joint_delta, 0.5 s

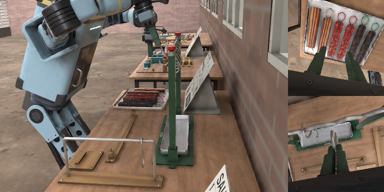R joints 137 63 -91 113 94 -92 51, 486 -316 426, 34 0 -94, 0 -100 -1, 4. L joints 136 77 -112 129 95 -88 50, 368 354 273, 0 1 -100, 0 -100 -1, 40. Torso joints 443. Base. Camera 617 -1490 576, -15 95 -29, 99 15 -4

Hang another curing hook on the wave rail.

R479488495476478522480496 B500500500
